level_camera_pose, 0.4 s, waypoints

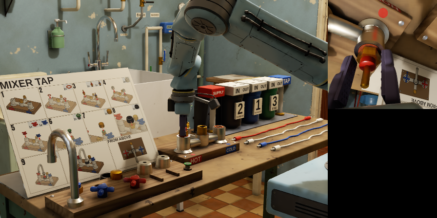R 55 329 1278, 0 100 0, -13 0 -99, 35. Base. Camera 399, 0 20 98, 100 0 0
R514582570500600500487500401035 B500500500

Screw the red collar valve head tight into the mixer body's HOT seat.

R517582570500600500560501420035
